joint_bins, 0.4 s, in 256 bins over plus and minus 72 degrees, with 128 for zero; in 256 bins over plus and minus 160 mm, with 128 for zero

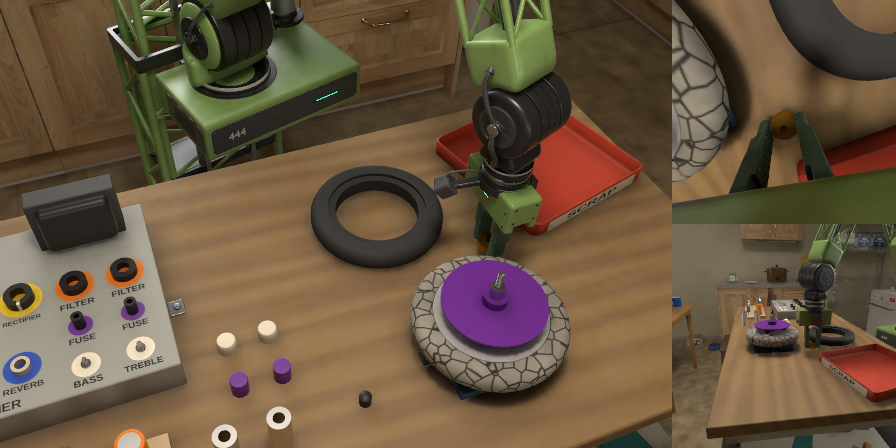R joints -6 31 123 -1 26 -69, 697 63 16, 0 0 -100, -97 25 0, 29. Torso joints 567. Base. Camera 1107 -507 769, -55 40 -73, 58 81 0

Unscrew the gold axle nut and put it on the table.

128 130 129 128 126 141 103 128 128 128 128
